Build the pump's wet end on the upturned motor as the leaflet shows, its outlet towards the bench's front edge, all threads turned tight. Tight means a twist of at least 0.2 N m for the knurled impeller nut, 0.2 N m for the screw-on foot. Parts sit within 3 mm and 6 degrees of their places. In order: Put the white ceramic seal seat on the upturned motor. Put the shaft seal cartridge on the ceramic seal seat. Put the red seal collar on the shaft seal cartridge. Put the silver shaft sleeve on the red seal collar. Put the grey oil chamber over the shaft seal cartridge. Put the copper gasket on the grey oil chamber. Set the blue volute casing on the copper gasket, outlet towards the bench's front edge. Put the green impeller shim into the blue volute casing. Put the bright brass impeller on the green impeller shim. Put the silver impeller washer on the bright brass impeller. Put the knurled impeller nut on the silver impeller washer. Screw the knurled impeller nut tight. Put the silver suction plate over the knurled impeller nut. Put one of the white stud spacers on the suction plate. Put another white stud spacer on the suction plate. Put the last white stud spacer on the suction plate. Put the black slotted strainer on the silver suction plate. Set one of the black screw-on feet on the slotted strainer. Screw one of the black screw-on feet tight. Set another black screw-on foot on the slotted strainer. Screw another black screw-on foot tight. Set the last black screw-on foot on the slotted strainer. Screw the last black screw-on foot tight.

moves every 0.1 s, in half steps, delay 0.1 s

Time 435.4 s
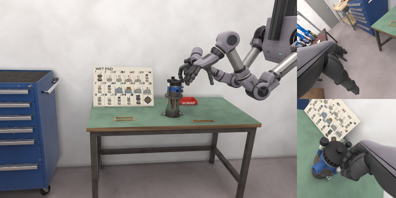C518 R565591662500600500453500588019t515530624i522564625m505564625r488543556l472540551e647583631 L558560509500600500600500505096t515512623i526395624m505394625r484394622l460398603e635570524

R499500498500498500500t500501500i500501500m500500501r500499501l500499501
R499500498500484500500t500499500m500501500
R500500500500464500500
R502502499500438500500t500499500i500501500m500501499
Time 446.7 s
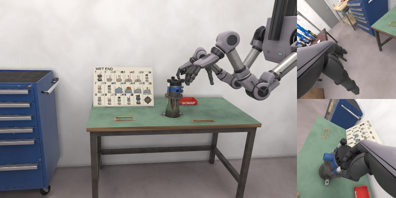C518 R565591662500600501402500521026t515527624i522567625m505568625r488543556l472539551e656588649 L558560509500600500600500505096t515512623i526395624m505394625r484394622l460398603e635570524

R501500502497396499500t500499500r500498505l500499504
R501500502497394499500t500502500i500499500m500498500r500497510l500498508
R499498503497394499500t500504500i500496500m500495500
R499498503497398499500i500499499m500498499l500500504
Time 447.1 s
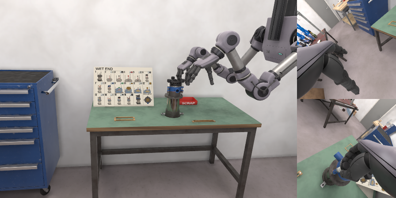C518 R566592662500600502414501448026t515526624i522567625m505568625r489540561l473538555e656582674 L558560509500600500600500505096t515512623i526395624m505394625r484394622l460398603e635570524

R499498503496414500500t500499500i500499500m500499500
R501498502496436500500t500501500m500499500
R500498500497484499500t500506499i500498500m500496499r500500499
R500500500499534498500t501510497i500495499m500494498r500500497l500500498
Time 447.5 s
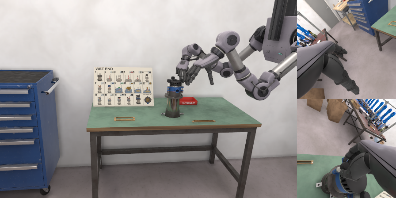C518 R566591662499600500460500408023t515527624i522566625m505565625r489540566l473538559e647574681 L558560509500600500600500505096t515512623i526395624m505394625r484394622l460398603e635570524

R502502499502572499500t501512497i500495499m500494498
R501502497500594500500r500500497l500500497
R498502496500606500500i500495499m500494498r500500497
R499502498500608500500l500500498
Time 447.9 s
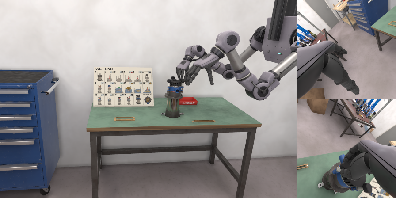C518 R566591662500600500427500432019t515530624i522564625m505564625r489540563l473538557e654578679 L558560509500600500600500505096t515512623i526395624m505394625r484394622l460398603e635570524

R499500498500608500500r500500497l500500498
R499502498500610500500
R499502498502608499500r500501497l500501498
R499502498504608498500
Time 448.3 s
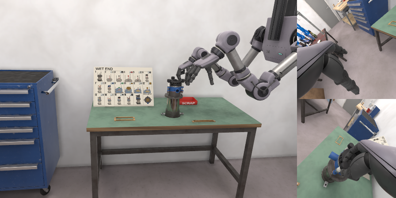C518 R565591662500600499400500501019t515529624i522564625m505564625r489540559l473538554e657587658 L558560509500600500600500505096t515512623i526395624m505394625r484394622l460398603e635570524

R499502498504608498500r500501498l500501498
R499500498502602499500
R499500498502586499500
R499500498504568498500r500502499l500501499
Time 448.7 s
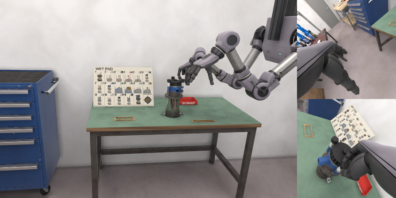C518 R565591662500600499427500568019t515529624i522564625m505564625r488541557l473539552e651586636 L558560509500600500600500505096t515512623i526395624m505394625r484394622l460398603e635570524

R499500498502540499500
R499500498502516499500
hold
hold
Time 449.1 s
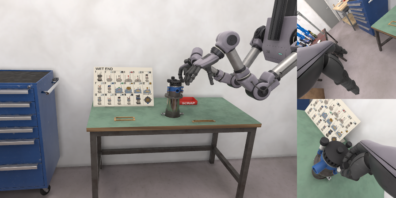C518 R565591662500600500452500588019t515530624i522564625m505564625r488543556l472540551e647583631 L558560509500600500600500505096t515512623i526395624m505394625r484394622l460398603e635570524

R500500500500498500500t502508498i500497499m500496499
R500502500500492500500t501503500i500499500m500499500
R502502499500474500500t500499500i500501500m500501500
R501500497500452500500
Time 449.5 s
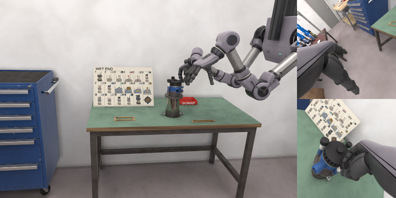C518 R565591662500600501450499587020t515529624i522564625m505564626r488543556l472540551e647583631 L558560509500600500600500505096t515512623i526395624m505394625r484394622l460398603e635570524

R502502499499426498500t500499500i500501500m500501500
R500500500499408498500t500499500i500501500m500501500
R501500502498396501500t500497500i500502500m500502500
R503500501498394501500
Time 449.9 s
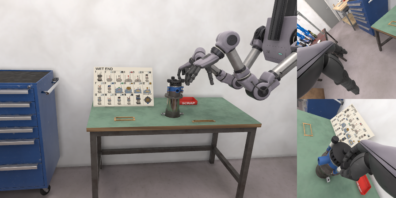C518 R565591661501600501416500555023t515528624i522566625m505566626r488543556l472540551e653586638 L558560509500600500600500505096t515512623i526395624m505394625r484394622l460398603e635570524

R503498501498396501500
R501498502498392501500m500501500r500499504l500499503
R501498502498394501500r500499505l500499504
R502500504497394499500t500502500i500498500m500497500r500497510l501498508
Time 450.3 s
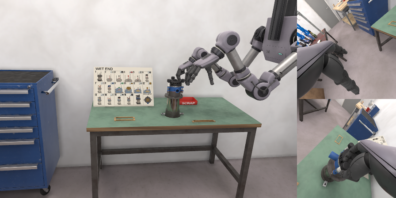C518 R565591662500600502404500473027t515525624i522568625m505568626r488542558l472539553e657584669 L558560509500600500600500505096t515512623i526395624m505394625r484394622l460398603e635570524

R501500502497396499500t500505500i500495500m500495500
R499498503497398499500t500505499i500498500m500497499r500499504l500499503
R499498503497412499500t501509498i500496499m500496498r500501498l500500498
R499498503497438499500t501511497i500496498m500495497r500500497
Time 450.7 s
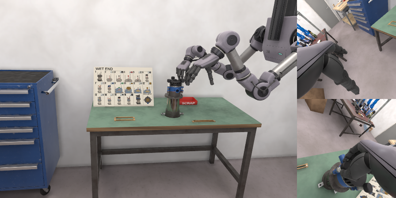C518 R566592662499600502439501421022t515528624i522564625m505565626r489540566l473537559e651577680 L558560509500600500600500505096t515512623i526395624m505394625r484394622l460398603e635570524

R498498501497486499500r500500497
R500498500499534498500t500510498i500495499r500500497l500500498
R499498498500572500500m500496499l500500498
R499500498500594500500m500495499r500500497l500500498
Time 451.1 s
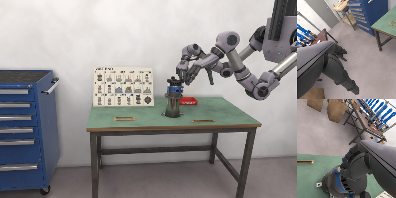C518 R566592662500600500452500412019t515530624i522564625m505564625r489540562l473538557e649575681 L558560509500600500600500505096t515512623i526395624m505394625r484394622l460398603e635570524

R499500498500606500500r500501497l500500498
R497500499500606500500
R497500499501606502500r500501497l500501498
R497500499503608501500
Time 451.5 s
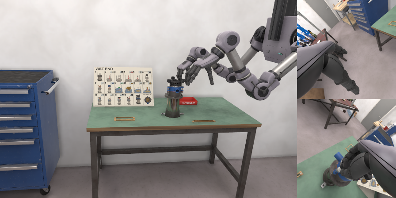C518 R566591662500600500407500464019t515530624i522564625m505564625r488541558l473538554e657583671 L558560509500600500600500505096t515512623i526395624m505394625r484394622l460398603e635570524

R497500499502608499500
R497500499502606499500t501510497r500501499l500501498
R500500500504604498500
R499500498504604498500
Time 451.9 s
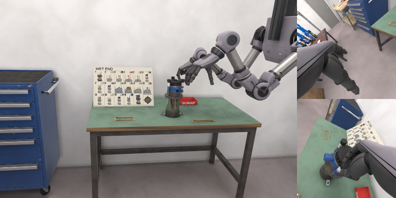C518 R565591662499600499407500537019t515530624i522564625m505564625r488542556l473539552e655588645 L558560509500600500600500505096t515512623i526395624m505394625r484394622l460398603e635570524

R500500500504588498500
R500500500502566499500
R500500500501536497500
R500500500501514497500
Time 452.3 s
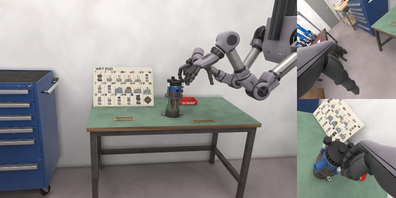C518 R565591662499600500447500585019t515530624i522564625m505565625r488542556l472539551e649584631 L558560509500600500600500505096t515512623i526395624m505394625r484394622l460398603e635570524

hold
hold
R500498500500498500500t500505499i500498499m500497499
R500498500500494500500t500499500i500499500m500499500
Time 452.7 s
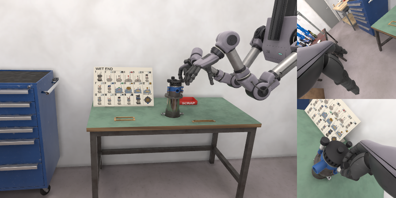C518 R565592662500600500452500588019t515530624i522564625m505565625r488542556l472539551e647583631 L558560509500600500600500505096t515512623i526395624m505394625r484394622l460398603e635570524

R502498499500474500500i500501500m500501500
R502500499500452500500t500499500
R503500501500426500500i500501500m500501500
R501500502500406500500t500499500i500501500m500501500
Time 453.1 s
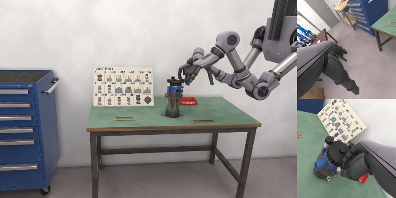C518 R565591661500600501433500574023t515528624i522566625m505566626r488542556l472539551e650584632 L558560509500600500600500505096t515512623i526395624m505394625r484394622l460398603e635570524

R501500502500396500500t500497500i500502500m500503500
R503500501498396501500
R503498501498396501500m500501500
R503500501497392499500i500501500r500499504l500499503
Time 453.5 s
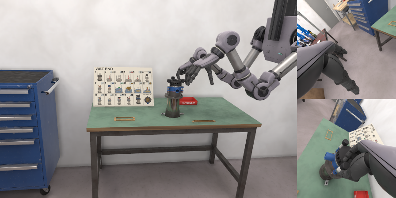C518 R565591661500600501401500511027t515526624i522568625m505569626r488542556l472539551e656588649 L558560509500600500600500505096t515512623i526395624m505394625r484394622l460398603e635570524

R501500502497394499500r500498506l500498505
R501500502497394499500t500502500i500498500m500498500r500498509l500499508
R501498502497396499500t500505500i500495500m500495500r500499507l500499506
R499498503497398499500
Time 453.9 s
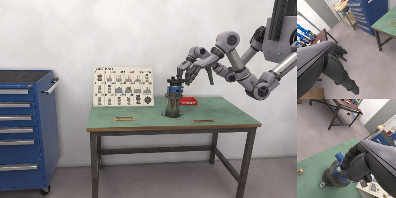C518 R566592662500600502420501440026t515526624i522567625m505567626r489540563l473538557e656582674 L558560509500600500600500505096t515512623i526395624m505394625r484394622l460398603e635570524

R499498503496412500500t500502500i500499500m500498499l500500501
R499498503497436499500t500505498i500498499m500497498r500500499l500500499
R500500500497486499500t500510497i500495498m500496498r500500497l500500497
R499500498499534498500t500510497m500495498
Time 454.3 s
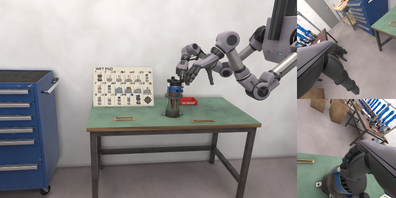C518 R566591662499600500462500408021t516529624i522565625m505565625r489540566l473537559e647574681 L558560509500600500600500505096t515512623i526395624m505394625r484394622l460398603e635570524

R502500499500572500500t500511498r500500497l500500497
R499500498500594500500t501507499i500497500m500497499r500500497l500500498
R499500498500604500500t502507498i500497499m500496499l500500498
R499500498500606500500t502509498i500496499r500500497l500500498
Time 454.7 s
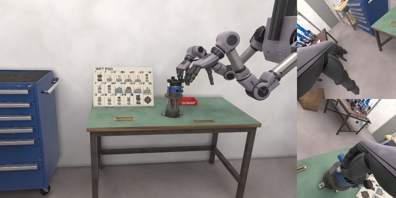C518 R566591662500600500420500439020t514530624i522564625m505564625r489540561l473537555e654579679 L558560509500600500600500505096t515512623i526395624m505394625r484394622l460398603e635570524

R499500498501608502500t502510497i500495498m500495498l500501498
R499500498503606501500r500501497l500501498
R497500499502604499500t501511497i500494499m500494498r500501497l500501498
R497500499502606499500
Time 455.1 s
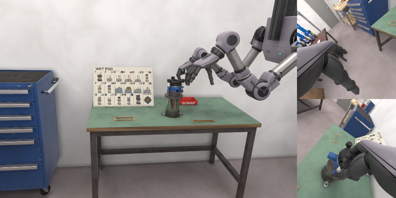C518 R565591662499600499401500511019t515530624i522564625m505564625r488541558l473538553e657587658 L558560509500600500600500505096t515512623i526395624m505394625r484394622l460398603e635570524

R499500498504606498500
R499500498504602498500r500501499l500501499
R499500498502588499500
R500500500501566497500
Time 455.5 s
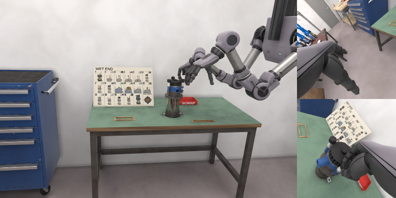C518 R565591662499600500433500574019t515530624i522564625m505564625r488542556l472539551e652586635 L558560509500600500600500505096t515512623i526395624m505394625r484394622l460398603e635570524

R500500500501538497500
hold
hold
hold
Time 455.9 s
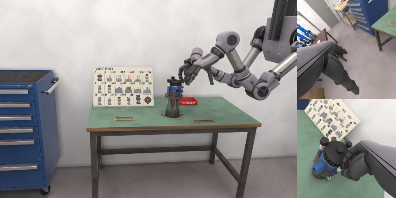C518 R565591662500600500452500588019t515530624i522564625m505564625r488542556l472539551e647583631 L558560509500600500600500505096t515512623i526395624m505394625r484394622l460398603e635570524

R500500500500498500500t501508498i500496499m500496499r500501500l500501500
R500500500500492500500t500503500i500499500m500499500r500501500
R502500499500474500500t500499500i500501500m500501500r500499500l500499500
R502500499500452500500r500499500l500499500
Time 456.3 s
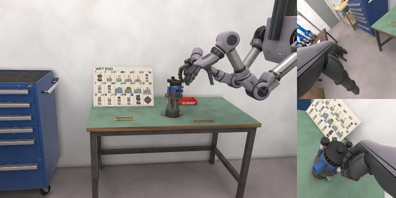C518 R565591662500600500449500586020t515529624i522564626m505565626r488543556l472540551e648583631 L558560509500600500600500505096t515512623i526395624m505394625r484394622l460398603e635570524

R502500499500426500500t500499500i500501500m500501500
R500500500500406500500t500499500i500501500m500501500
R501500502500396500500t500497500i500503500m500502500
R503500501500394500500t500498500i500502500m500503500
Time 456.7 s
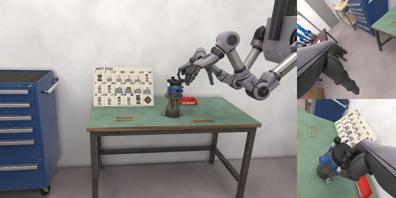C518 R565592661500600501411500546024t515528624i522566626m505566626r488542556l472539551e653587638 L558560509500600500600500505096t515512623i526395624m505394625r484394622l460398603e635570524

R503498501498394501500m500502500
R501498502497396499500i500501500r500499504l500499504
R501500502497394499500r500499505
R501500502497396499500t500502500i500497499m500497499r500498509l500499508
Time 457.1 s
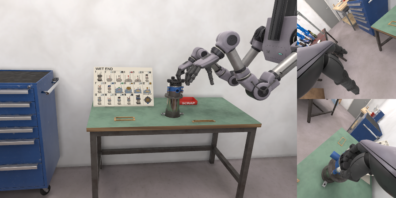C518 R565592662500600501404501473027t515526624i522568626m505569626r488541558l473538553e657586663 L558560509500600500600500505096t515512623i526395624m505394625r484394622l460398603e635570524

R501500502497394499500t500505500i499495499m500494499r500499507
R499498503497398499500t501504499i500497499m500497499r500500504l500500503
R499496503496414500500t500499500i500500501r500500502l500500501
R501498502496436500500t500501500i500501500
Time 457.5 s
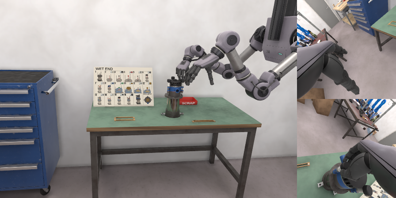C518 R566592662500600501446501416022t515528624i522565625m505565625r489540566l473538559e651577680 L558560509500600500600500505096t515512623i526395624m505394625r484394622l460398603e635570524

R500498500498488501500t500506499i500498500m500497500r500500499l500500499
R500500500500534500500t501511498i500496499m500495499r500500497l500500497
R502502499499572498500t501512497i500495499
R499502498499594498500t501512497i500495499m500495498r500500497
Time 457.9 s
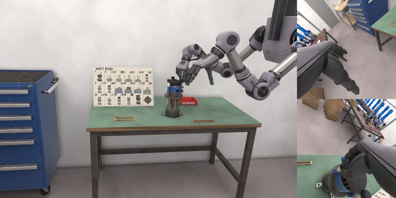C518 R566591662499600500446500416020t515529624i522564625m505564625r489540564l473538557e649575681 L558560509500600500600500505096t515512623i526395624m505394625r484394622l460398603e635570524

R498502496500604500500m500494498r500500497l500500498
R498502496501608502500l500500498
R499500498501610502500t502511497r500500497l500500498
R499500498502606499500l500501498
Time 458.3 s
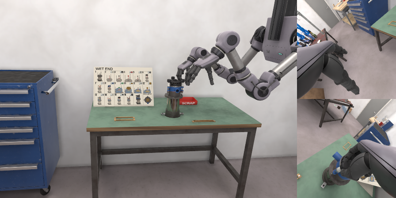C518 R565591662499600500404499473019t514530624i522564625m505564625r489540561l473538555e657584671 L558560509500600500600500505096t515512623i526395624m505394625r484394622l460398603e635570524

R499502498502606499500r500501497l500501498
R499502498502608499500
R499502498502608499500r500501498l500501498
R499502498501604497500
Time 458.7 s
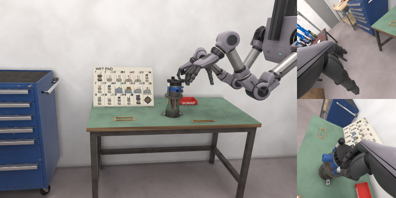C518 R565591662499600499411500546019t515530624i522564625m505564625r488541558l473539553e655588645 L558560509500600500600500505096t515512623i526395624m505394625r484394622l460398603e635570524

R499500498504586498500
R499500498504566498500r500501499l500501499
R499500498502538499500
hold
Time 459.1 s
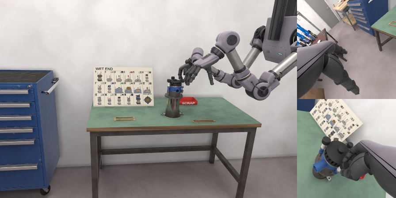C518 R565591662500600500450500587019t515530624i522564625m505564625r488542557l472540551e648584631 L558560509500600500600500505096t515512623i526395624m505394625r484394622l460398603e635570525

hold
Rt501508498i500496499m500496498r500501500
R500502500500494500500t500503500i500499500m500498500r500501500
R500502500500474500500t500499500i500501500m500501500r500499500
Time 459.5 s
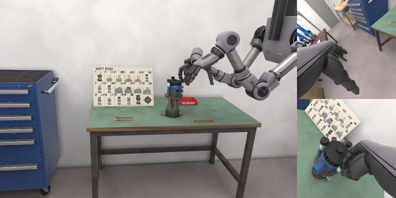C518 R565591662500600500451500587020t515530624i522564625m505564625r488543556l472540551e647583631 L558560509500600500600500505096t515512623i526395624m505394625r484394622l460398603e635570524

R502502499499452498500r500499500
R502502499499426498500t500499500i500501500m500501500
R500500500500406500500t500499500i500501500m500501500
R503500501501396502500t500497500i500503500m500502500
